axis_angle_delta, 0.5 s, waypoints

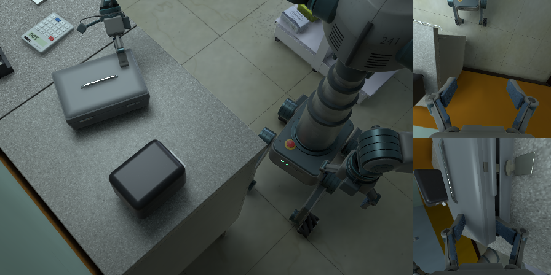R 450 -553 70, 43 58 -69, -40 -57 -72, 70. L 493 166 257, 0 0 -100, 0 100 0, 96. Base. Camera 947 104 1199, -36 -24 -90, -60 80 2

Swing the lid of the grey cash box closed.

right position: 0.3 -0.2 -0.3; rotation: 0.94 0.29 0.16 0.1; gripper: 6.6
left position: 0.3 -0.3 -0.2; rotation: 0.90 0.41 -0.13 0.1
base: 0.1 0.0 0.0
